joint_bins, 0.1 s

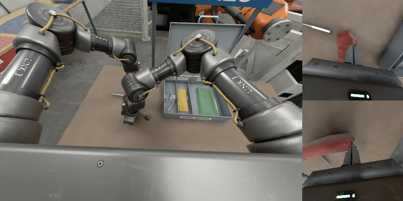R joints 91 -15 -110 105 -57 -13 122, 337 136 935, 2 27 -96, -100 9 0, 2. L joints 99 10 -125 88 -56 10 -16, 550 119 936, 0 -2 -100, -9 -100 2, 2. Torso joints 811. Base. Head 2 58. Camera 119 3 1493, 53 2 -85, 4 -100 0

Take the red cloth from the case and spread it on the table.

126 129 126 128 127 128 128 0 124 125 128 124 129 127 129 0 128 128 128 128 128 128
